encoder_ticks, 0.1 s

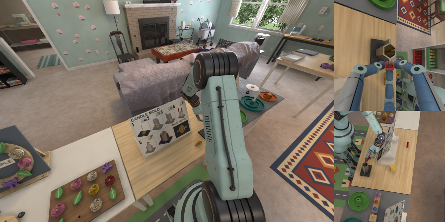R joints 26 38 100 -41 57 -155, 350 -340 175, -41 -44 -80, -88 43 22, 13, tips 0 -17 146, 15 9 146, -8 5 143. Torso joints 309. Base. Camera 39 168 784, 60 -36 -71, -52 -86 0
2346,2477,3190,1586,2695,279,13,0,-17,146,15,9,146,-8,5,143,309,0,0,2048

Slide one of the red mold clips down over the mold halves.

2352,2466,3210,1579,2674,289,0,0,-12,144,10,2,143,-8,5,143,309,0,0,2048
